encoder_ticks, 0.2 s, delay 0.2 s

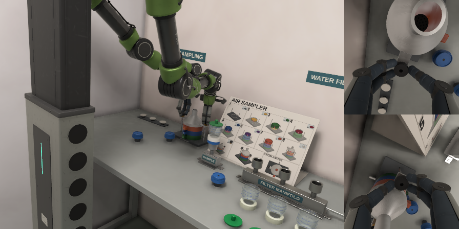R joints -14 19 75 12 -59 159, 618 -71 129, -5 -3 -100, -85 -52 6, 20, tips 0 -21 145, 12 17 146, -12 17 146. L joints -12 41 38 15 -112 26, 618 88 127, 6 1 -100, -97 -22 -6, 20, tips 0 20 145, 12 -17 146, -12 -17 146. Torso joints 825. Base. Camera -529 -871 582, 71 64 -30, 69 -72 9
1891,2260,2901,2189,1379,3857,20,0,-21,145,12,17,146,-12,17,146,1916,2513,2483,2220,770,2341,20,0,20,145,12,-17,146,-12,-17,146,825,0,0,2048

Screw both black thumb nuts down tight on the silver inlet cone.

1933,2329,2805,2448,1133,3248,26,0,-23,144,12,21,146,-12,20,146,1951,2403,2682,2437,929,2878,28,0,23,145,12,-23,146,-12,-23,146,825,0,0,2048
